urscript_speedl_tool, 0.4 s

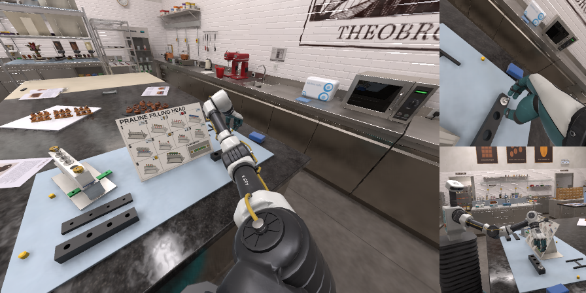R 83 412 747, 0 100 0, 75 1 66, 29, tips 15 25 125, 24 68 125, 7 68 126, -10 40 66, -21 39 60. Base. Head -58 34. Camera 563, 2 58 81, 100 -3 0

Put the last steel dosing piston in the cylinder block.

speedl(in_tool([-0.037, 0.079, 0.091, 0.01, -0.01, 0.09]), a=5)
rq_move(178)
set_thumb([0.000, 0.000, 0.000])
set_index([0.000, 0.000, 0.000])
set_middle([0.000, 0.000, 0.000])
set_ring([0.000, 0.000, 0.000])
set_little([0.000, 0.000, 0.000])
set_base([0.000, 0.000, 0.000])
set_head([0.00, 0.00])
